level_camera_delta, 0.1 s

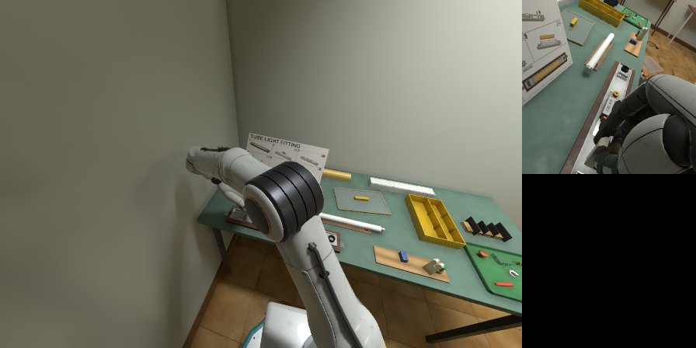R -56 621 509, 6 98 17, 95 0 -31, 7, tips 21 52 176, 34 81 178, 7 80 178, -14 60 80, -31 60 72. Base. Camera 751, 0 67 75, 100 0 0

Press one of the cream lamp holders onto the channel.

R483524503499499501493t504541481i495478490m500479489r500500500l501500500 B500500500
